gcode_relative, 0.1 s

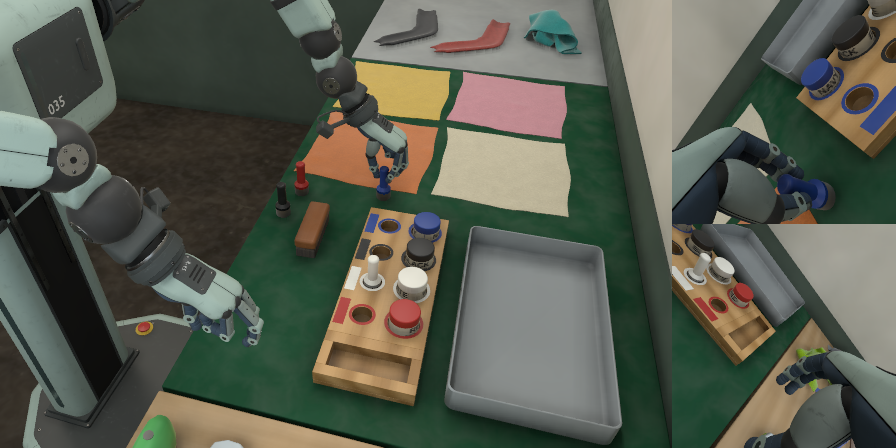R 464 -246 140, -1 0 -100, 100 4 -1, 55, tips 12 5 104, 20 73 105, 5 74 105, -8 34 55. L 565 223 56, 0 0 -100, -100 -1 0, 10, tips 12 -24 105, 20 -46 106, 5 -47 105, -8 -34 55. Base. Camera 717 -619 681, -21 72 -66, 96 28 -1

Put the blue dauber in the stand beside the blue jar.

T1 G91 G1 X0.0 Y0.0 Z0.0 A0.0 B0.0 C0.0 S55.7
T2 G91 G1 X0.0 Y0.0 Z0.0 A0.0 B0.0 C0.0 S0.0
